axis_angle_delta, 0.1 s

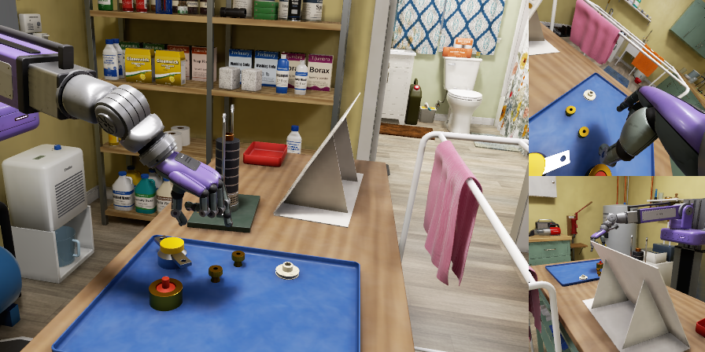R 679 -126 147, 7 10 -99, 100 4 7, 41, tips 15 6 122, 16 89 122, 6 36 87, -9 31 78, -18 32 70. Base. Camera 908 -838 503, -17 92 -34, 98 19 5

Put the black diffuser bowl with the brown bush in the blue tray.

position: 1.8 3.5 2.9; rotation: 0.34 -0.20 -0.92 10.0; gripper: 3.9; thumb: 0.0 0.0 0.0; index: 0.0 -0.3 0.0; middle: 0.0 0.0 0.0; ring: 0.0 0.0 0.0; little: 0.1 0.0 0.0
base: 0.0 0.0 0.0
